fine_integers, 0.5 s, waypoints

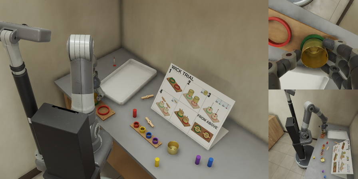R 433 145 62, 7 2 -100, 13 99 3, 53, tips 0 -37 176, 30 28 177, 0 39 179, -30 28 177. Base. Camera -742 -513 1339, 70 24 -68, 33 -94 1
43292,14466,6231,2034,30610,357,5308,0,-3694,17551,3034,2773,17726,0,3944,17858,-3034,2774,17725,0,0,0

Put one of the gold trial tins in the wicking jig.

43260,14489,5422,2022,30572,376,5764,0,-4029,17565,3034,3124,17726,0,4248,17866,-3034,3125,17725,2,0,2
